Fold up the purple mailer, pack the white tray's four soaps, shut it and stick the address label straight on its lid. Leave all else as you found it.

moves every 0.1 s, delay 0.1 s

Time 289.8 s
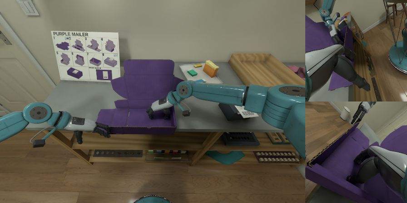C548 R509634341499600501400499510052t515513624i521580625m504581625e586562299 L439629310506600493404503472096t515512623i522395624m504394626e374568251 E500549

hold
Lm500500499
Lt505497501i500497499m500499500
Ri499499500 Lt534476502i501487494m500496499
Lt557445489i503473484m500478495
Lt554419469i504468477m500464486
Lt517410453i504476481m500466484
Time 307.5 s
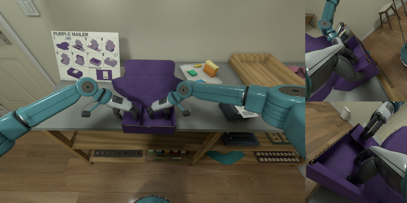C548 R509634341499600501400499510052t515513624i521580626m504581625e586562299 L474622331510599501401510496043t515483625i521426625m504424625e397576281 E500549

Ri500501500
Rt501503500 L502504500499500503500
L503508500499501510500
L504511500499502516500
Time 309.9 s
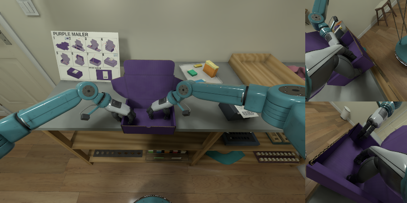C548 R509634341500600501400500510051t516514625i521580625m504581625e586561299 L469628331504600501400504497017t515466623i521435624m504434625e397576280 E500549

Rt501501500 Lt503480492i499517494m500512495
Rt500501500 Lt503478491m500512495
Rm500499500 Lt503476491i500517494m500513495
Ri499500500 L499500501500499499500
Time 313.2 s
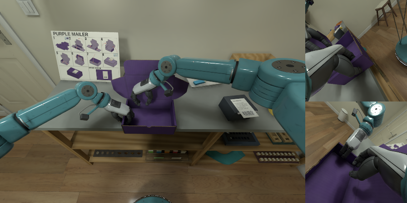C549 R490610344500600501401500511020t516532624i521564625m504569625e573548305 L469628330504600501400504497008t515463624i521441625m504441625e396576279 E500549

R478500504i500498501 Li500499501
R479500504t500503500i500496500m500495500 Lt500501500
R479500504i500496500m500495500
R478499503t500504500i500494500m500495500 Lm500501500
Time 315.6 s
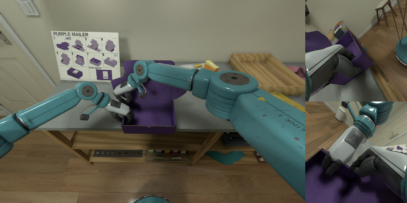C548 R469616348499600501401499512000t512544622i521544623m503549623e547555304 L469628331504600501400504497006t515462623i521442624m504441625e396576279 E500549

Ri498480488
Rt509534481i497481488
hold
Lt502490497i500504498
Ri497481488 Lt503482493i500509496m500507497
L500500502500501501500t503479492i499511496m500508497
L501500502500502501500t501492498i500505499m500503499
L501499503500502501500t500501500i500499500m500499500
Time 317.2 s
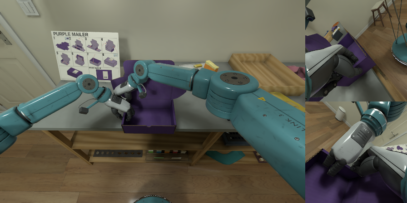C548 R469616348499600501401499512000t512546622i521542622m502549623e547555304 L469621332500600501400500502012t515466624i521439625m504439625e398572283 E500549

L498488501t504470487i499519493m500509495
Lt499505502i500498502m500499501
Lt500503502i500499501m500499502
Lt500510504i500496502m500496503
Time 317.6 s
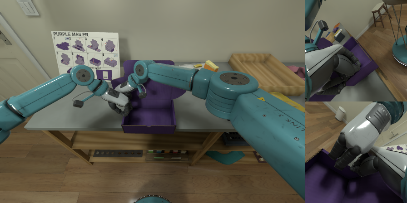C548 R469616348499600501401499512000t512546622i521542622m502549623e547555304 L468614332499600500400499502000t515453621i521445624m504447623e396569284 E500549

Lt500504502i500499501m500499501
Lm500501501
Lt500499500i500501500m500501500
R502508501 L499502502i500502500m500502500
R502507501 Lt500495500i500506500m500505500
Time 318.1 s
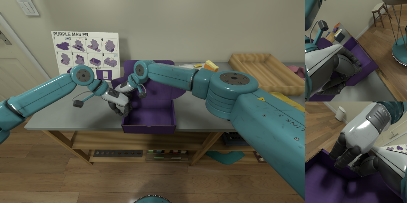C548 R469616348499600501401499512000t512546622i521542622m502549623e547555304 L468614332500600500400500502003t515461624i521442626m504444626e396569284 E500549

R502506501 L499502501t500496500m500505500
L500505500t500498500m500502499
L500509501t501492497i499507497m500503498
L500512501t502479491i499515493m501507496
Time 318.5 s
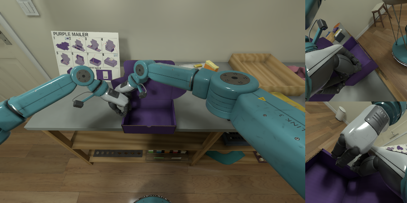C548 R469616348500600501401500512000t512546622i521542622m502549623e547555304 L468615332500600500400500502000t515458625i521447626m504449625e396570284 E500549

L499512501t504471485i498520490m501510495
Rm503490495 L498512501t503479491i498513494m500506498
Lt504476488i497516492m500507497
Rt505510496i499497498m502497499 L497511500t503481491i498513494m500505498
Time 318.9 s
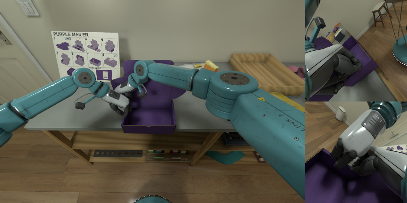C548 R469616348500600501401500512000t512548622i521542623m502549623e547555304 L469616332500600501400500502000t514455623i521450625m504451623e397571284 E500549

Rt505511496 Lt503485494i500510496m501503499
Rt507524487i498487492m503492496 Lt503490496i500507497m500501500
R501506500t508531481i498481488m502488494 Lt502495499i502504499m500499502
L498511500
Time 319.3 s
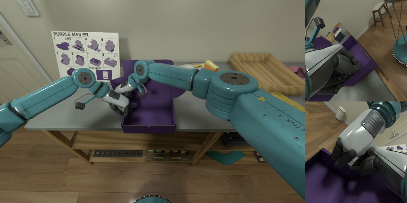C548 R469616349500600501401500512000t512548622i520544623m503550624e547555304 L469616332500600501400500502000t514456623i520448625m504452623e397571284 E500549

Rt507528483i498483490m500488494 Lt502495499
Rt507529482i498482489m499487494 Lm500499501
R503499499499500500500t506527484i498484490m499488494 L497505500t501495498i499504498
R509484498t504516492i499492495m498492496 L497490500t501500499i499500499m500495502
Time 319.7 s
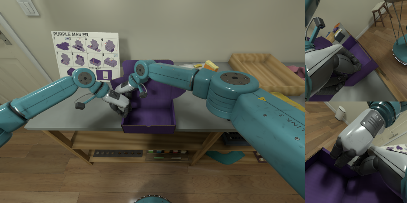C548 R469616349500600501401500512000t513549621i521544623m506551624e547555304 L469616332500600501400500502000t514456624i521448625m504452623e397571284 E500549

R521473498500501501500t503497501i500506501m499500499 L498480500t501506500i500496500m500492502
R538474496500502503500t503485503i501515502m500508500 L500482499t501508500i500494500m500492501
R552485494500503503500t504488503i502511503m500504500 L503494497501500500500t501506501i500496501m500495501
R556490493499505503500t503482503i502516504m500508501 L508500494502501500500t500507500i500494500m500494500
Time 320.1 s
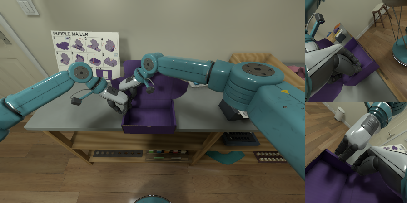C549 R478608347498600502401498514000t511549621i520547622m504555625e561550306 L468611332500600500400500502001t515461624i521445625m504445625e396568284 E500549

R556490491499507501500t503485503i502513504m500503500e561489490 L511501491503501500500
R555489488499510500500t502488501i501510501m500507500e557483486 L513500489504501499500t500506500i500494500m500494500
R554489486499513499500t501496500i500503500m500502500 L513500489505502499500t500503500i500497500m500497500
R553488485499515499500t501495500i500505500m500505500 L513500489505502500500t500506500i500494500m500494500
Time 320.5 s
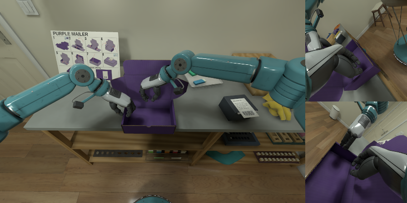C549 R501603343496600502403496524014t514532624i522561626m504561625e587545302 L472610328500600505400500503014t515467624i521439625m504439625e396569283 E500549

R553488484498515498500t501497501i499503500 L513501488505501500500t500504500i500496500m500496500
R553488485498515498500t501496501i499504500m500504500 L513501489504501499500t500506500i500494500m500494500
R551488486499516498500t500497501i499503500m500503500e539487469 L512500489504501499500i500497500m500497500
R548489488499516498500t500497500i500503500m500503500e535488468 L513500489504502500500t500506500i500495500m500495500
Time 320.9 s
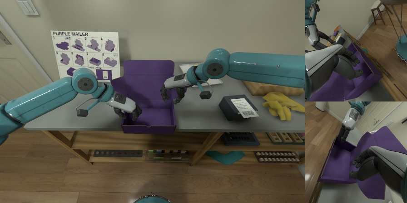C549 R524598337498600502410497544024t515527624i521566626m504566625e608539291 L478610324501599512400500505025t515473624i521433625m504433625e396570282 E500549

R543489490499517499500t500497500i500503500m500503500 L513501489505501500500
R537490493499518499500 L513501489505501500500t500506500i500494500m500494500
R532491495499518499500t500497500i500502500m500502500 L513500489505501499500t500504500i500497500m500497500
R528492497499519499500t500498500 L513500489504502499500t500506500i500494500m500494500
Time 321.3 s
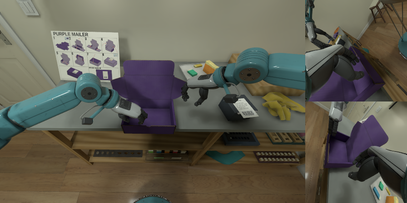C549 R542593333500600501424499565030t515524625i521570626m504570625e621536278 L483611320501598519400500507036t515478624i521428625m504428625e397572282 E500549

R526492499499520500500t500498500i500502500m501502500 L513501488504502500500t500503500i500497500m500497500e503502503
R525492500500520500500 L513501488504501500500t500506500i500494500m500494500e504502503
R525492500500519500500t500498500i500502500m500502500 L513500489505501499500t500503500i500497500m500497500
R525491499500519499500 L513500489505501499500t500506500i500494500m500494500
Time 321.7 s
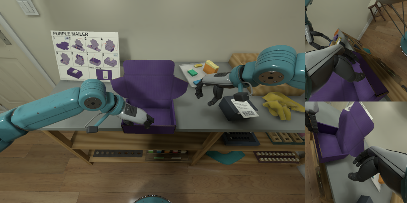C549 R554590332500600500446500584034t515522625i521571626m504572625e627535270 L489610315502597525400500509046t515483624i521423625m504423625e398573283 E500549

R525492499500520499500t500498500i500502500m500502500 L513501489505502500500t501503500i500497500m500497500
R525492499500520500500 L513501489504502500500t501506500i500494500m500494500
R526492500500520500500t500498500i500502500m500502500 L512505491504501500500t500503500i500498500m500498500
R525492499500520500500e504495490 L510515495503501500500t500505500i500495500m500495500
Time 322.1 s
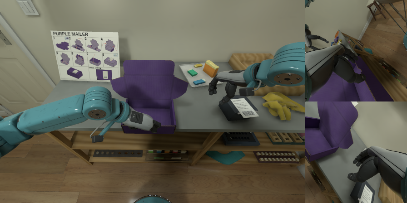C549 R564586332500600501472500596038t515520624i521573626m504574625e630535264 L494611311503595531401500511057t515489624i521417625m504417625e401575283 E500549

R525492499500520499500t500498500i500502500m500502500 L506527501502501500500i500497500m500497500
R525492499499519499500 L503539508
R525492499499519500500t501498500i500502500m500502500 L501539515
R525492500500520500500 L500524522
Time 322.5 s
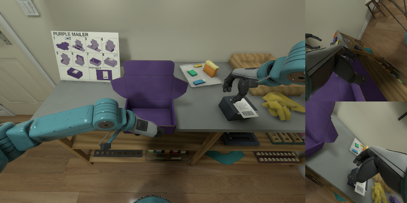C549 R575583332501600500500500600042t515519624i521575626m504576626e632534260 L497621311503594534401499512065t515493624i521413626m504413625e403581282 E500549

R525492500500520500500t500498500i500502500m500502500 L500507526501499499500
R525492499500520499500t500498500 L501500529
R525492499500520499500t500498500 L501500531
R525492500500519500500m500501500 L500500532
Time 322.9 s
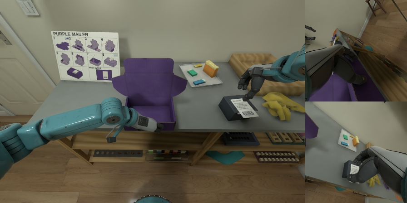C549 R585579331500600500529500596046t515517624i521577626m504578626e633534258 L498627321504594535401500512066t515493624i521413626m504413625e406581283 E500549

R525492500500519500500t500498500i500502500m500502500 L501499531
R526492499500520499500 L500500531500499500500
R526491499500520499500t500498500i500502500m500502500 L501500531
R525492499500520500500 L500500532
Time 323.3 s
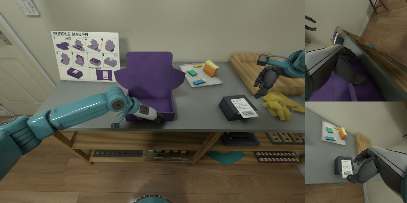C549 R596576331500600500555500583049t515515624i521579626m504579626e633534257 L498627335504594535401500511066t515493624i521413626m504413625e411579287 E500549

R521493499499517500500 L501499527
R512496500t500499500 L500500514
R503499500500503499500 L500500504
hold
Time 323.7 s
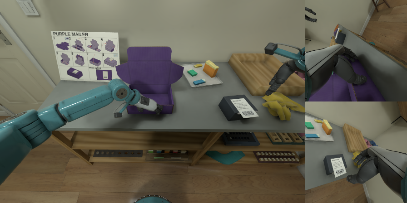C549 R604573331500600499572500569051t515514624i521580626m504580626e633533257 L498627345504594534401500511066t515493624i521413626m504413625e416577291 E500549

hold
L494486489
L487470479
L476461481
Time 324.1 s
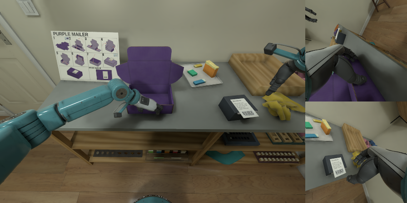C549 R605573331501600500573500568052t515513624i521580626m504580626e632533257 L497625343504594535401500511066t515493624i521413626m504413625e414577290 E500549

L469459490m500501500
L464460495499499500500e468476493
Re501497498 L461463496498498500500t500499500i500502500m500502500
L457467496497497501500
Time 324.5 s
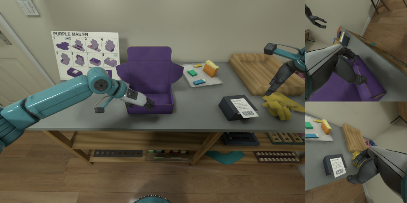C549 R605573331501600500573500569052t515513624i521580626m504580626e633533257 L485608338504594535401500510066t515493624i521413626m504413625e401569287 E500549

L454469496497496500500t500497500i500502500m500502500
L453471496497495500500t500495500
L452472496497494500500t500490500i500505500m500503500
L452473497497494500500t500497500i500501500m500501500
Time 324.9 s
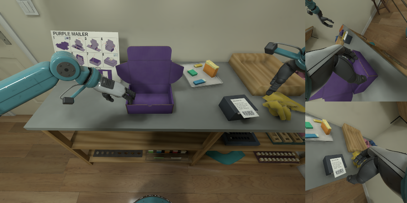C549 R604573330501600500573500569052t515513624i521580626m504580626e633532257 L467595336502595532400500504061t515491624i521415625m504415625e388561280 E500549

L453473497497495500500t500492500i500506500m500504500
L453473497497495501500t500502500i500501500m500502500
L453473496497495501500t500501500i500502500m500503500
L453473496497494500500
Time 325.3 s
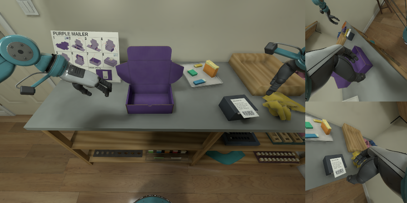C549 R605573330501600500573500569052t515513624i521580626m504580626e633532257 L447584334499596529400500497050t515484624i521419626m504418625e379554270 E500549

L453473497496494500500t500500501i500501500m500502500
L452473497496495500500t500496500i500503500e490484483
L456475497497495500500t500499500i500501500
L472484498
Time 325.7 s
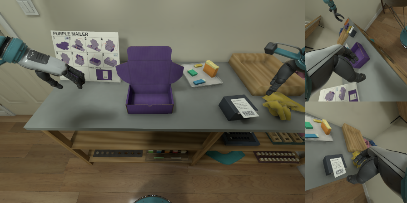C549 R605573330501600500573500569052t515513624i521580626m504580626e633532257 L427572332498597524401500489051t515486625i521420626m504420625e373548262 E500549

L490494499
hold
hold
hold
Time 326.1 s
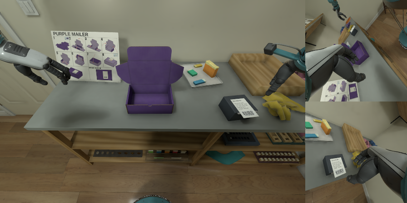C549 R605573331501600500573500569052t515513624i521580626m504580626e633533257 L419568332497597523401500486050t515485624i521421626m504420625e372546259 E500549

B500497503
B501490511
B501479522
B502469533
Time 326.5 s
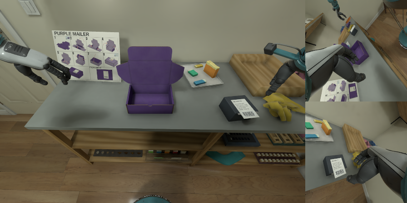C549 R605573331501600500573499569052t515513624i521580626m504580626e633533257 L420568332497597523401500486050t515485624i521421626m504420625e373546260 E500549

B504459543
B505451552
B506444560
B507439566
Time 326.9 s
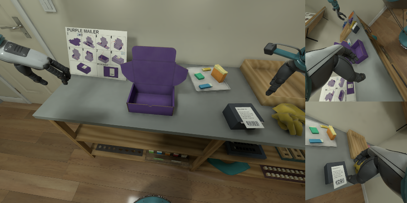C549 R605573331501600500573500569052t515513624i521580626m504580626e633533257 L420568332497597523401500486050t515485624i521421626m504420625e373546260 E500549

B507436569
B507434570
B507435570
B508437568
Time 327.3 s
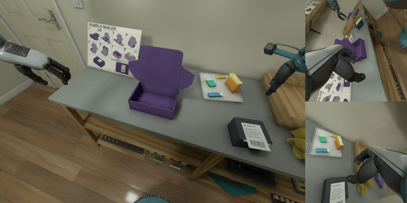C549 R605573331501600500573500569052t515513624i521580626m504580626e633533257 L420568332497597523401500486050t515485624i521421626m504420625e372546260 E500549

B507441564
L499501501 B506446558
B505453551
B503462542
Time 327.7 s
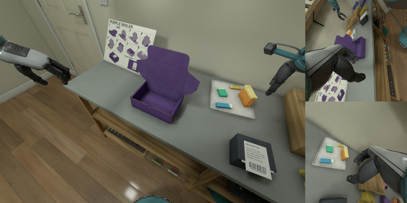C549 R604573331501600500573500569052t515513624i521580626m504580626e632533257 L419568332497597523401500486050t515485624i521421626m504420625e372546259 E500549

B502472531
B501482519
B501492508
hold
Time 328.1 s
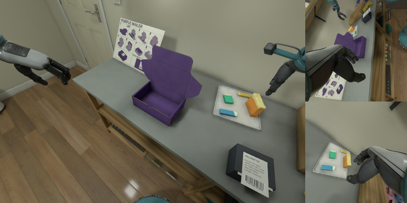C549 R604573331501600500573500569052t515513624i521580626m504580626e632533257 L419568332497597523401500486050t515485624i521421626m504420625e372546259 E500549

hold
hold
hold
hold
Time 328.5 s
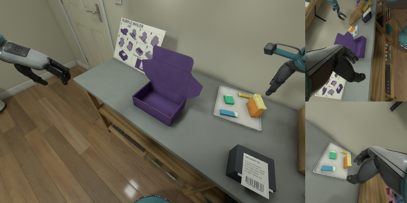C549 R605573331501600500573500569052t515513624i521580626m504580626e633533257 L419568332497597523401500486050t515485624i521421626m504420625e373546260 E500549

hold
hold
R500502500e500505501 L500502500e500504500
R500509501e501519504 L500509501e502516504
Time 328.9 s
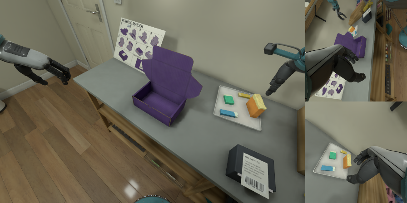C549 R604573331501600500573500569052t515513624i521580626m504580626e633533257 L419568332497597523401500486050t515485624i521421626m504420625e372546260 E500549

R500518501e501532506 L500518501e502529506
R500525501499500500500e501540506 L500525501499500500500e502536507
R500528501e501541505 L500528501e501537506
R500526500e501538505 L500526500e501534505
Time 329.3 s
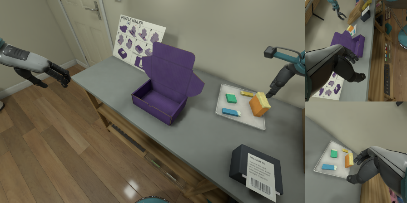C549 R604575328501600499573500569052t515513624i521580626m504580626e633537256 L419570329497598522401500486050t515485624i521421626m504420625e373549259 E500549

R500522500e501535504 L500522500e501531505
R500518499e501532504 L500518499e501529505
R500513499e500531505 L500513499e501528507
R500505499501500500500e499524505 L500506499e502521507
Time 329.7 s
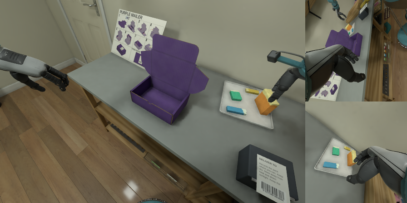C549 R605575324501600499573500569052t515513624i521580626m504580626e633543254 L419570325497597522401500486050t515485624i521421626m504420625e373554257 E500549

L500500499501500500500
hold
hold
hold
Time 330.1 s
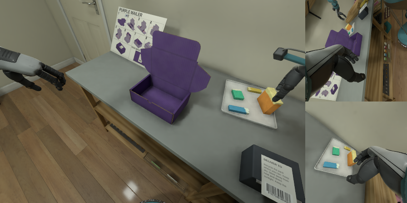C548 R605572323501600500573499569052t515513624i521580626m504580626e633547254 L419568324497597523401500486050t515485624i521421626m504420625e374556257 E500549

hold
hold
Re501492498
Re502488497
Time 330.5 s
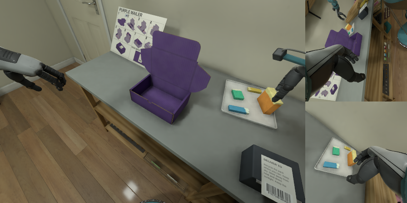C549 R604573323501600500573499569052t515513624i521580626m504580626e633547254 L419568324497597523401500486050t515485624i521421626m504420625e374556257 E500549

Re502486496
Re502488496
Re501488497
Re502490496
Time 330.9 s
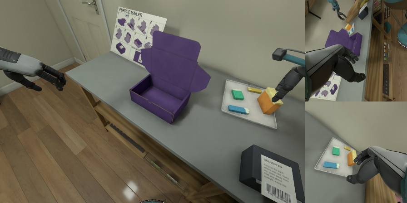C549 R604573323501600500573499569052t515513624i521580626m504580626e634541253 L419568324497597523401500486050t515485624i521421626m504420625e374556257 E500549

Re501489497
hold
Re501491498
Re500489499
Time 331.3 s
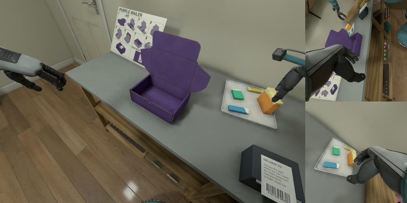C549 R604573323501600500573500569052t515513624i521580626m504580626e634538252 L419568324497597523401500486050t515485624i521421626m504420625e374556257 E500549

hold
hold
hold
R509505507500508500500e499497505
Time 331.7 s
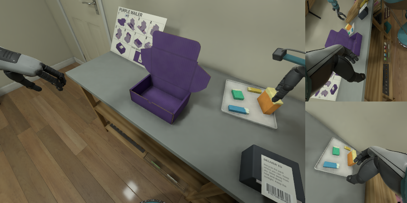C549 R604573323501600500573500569052t515513624i521580626m504580626e634535251 L419568324497597523401500486050t515485624i521421626m504420625e374556257 E500549

R518509513500515500500e496496511
R522511516500519500500
R522511516500519500500
R522510516500519500500
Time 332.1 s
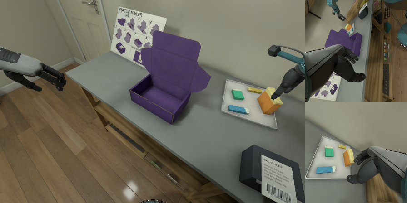C549 R611576328500600499586500552052t515513624i521580626m504580626e633534255 L419568324497597523401500486050t515485624i521421626m504420625e374556257 E500549

R522510517500519500500
R522511517500519500500
R521511516500519499500
R521511516501519499500
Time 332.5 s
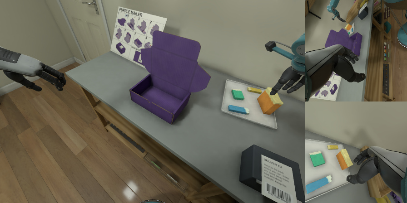C549 R621581335499600499597501526052t515513624i521580626m504580626e630534262 L419568324497597523401500486050t515485624i521421626m504420625e374556257 E500549

R522511516501519500500
R522510517501519500500
R522510517500519500500
R521510516500519499500e482501524
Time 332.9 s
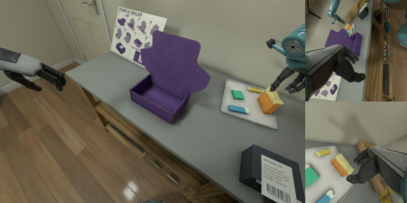C549 R630585342499600499600501498052t515513624i521580626m504580626e625535271 L419568324497597523401500486050t515485624i521421626m504420625e374556257 E500549

R520510515500518499500e481502522
R513506510501511499500e487501515
hold
hold
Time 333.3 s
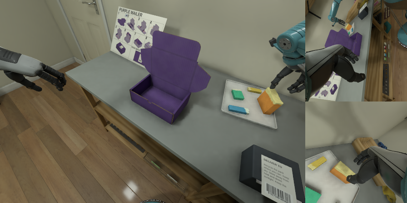C549 R637589347499600500598500478052t515513624i521580626m504580626e618536280 L419568324497597523401500486050t515485624i521421626m504420625e374556257 E500549

hold
R500501500500500500500
R500511500t500502500i500498500m500499500
R499528500500501500500t501507499i500495499m500497499
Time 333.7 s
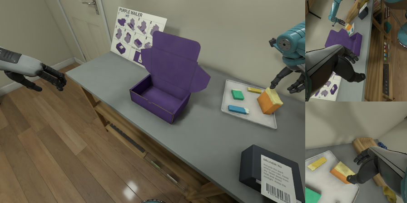C549 R637589347500600500598500478052t515513624i521580626m504580626e618536280 L419568324497597523401500486050t515485624i521421626m504420625e374556257 E500549

R499537501500502500500t500502500i500498500m500499500
R499533501t500507499i500495499m500497499
R500521500t500499500i500501500m500499500
R500509499 L500500500
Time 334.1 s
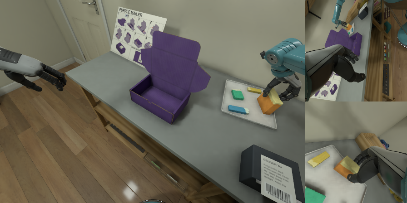C549 R636602347500600500597500476043t515519624i521575625m504578625e617542281 L419568324497597523401500486050t515485624i521421626m504420625e374556257 E500549

hold
R500500500
Rt500505500i500494500m500495500
Rt500511500i500488500m500489500
Rt500511500i500488500m500488500
